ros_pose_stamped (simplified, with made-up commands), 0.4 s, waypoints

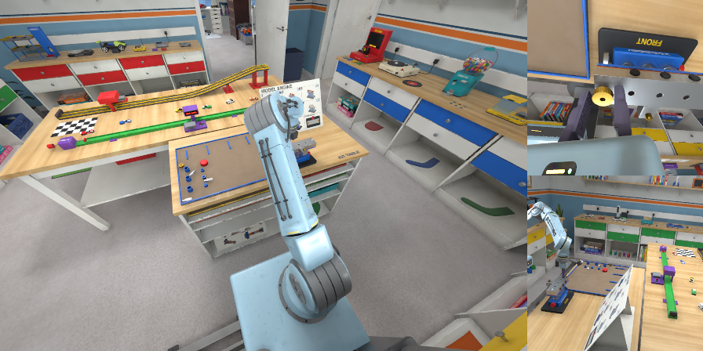R 626 -203 137, 0 0 -100, 37 -93 0, 33. Base. Camera 13 157 696, 62 -24 -75, -36 -93 0
pose: {position: {x: 0.6262, y: -0.2035, z: 0.1374}, orientation: {x: 0.982, y: 0.190, z: -0.001, w: 0.002}}
gripper: {position: 0.0332}
base: {forward: 0.0000, left: 0.0000, turn_left: 0.000}

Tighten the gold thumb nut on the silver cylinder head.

pose: {position: {x: 0.6359, y: -0.1932, z: 0.1372}, orientation: {x: 0.808, y: 0.589, z: -0.002, w: 0.001}}
base: {forward: -0.0001, left: -0.0004, turn_left: 0.000}
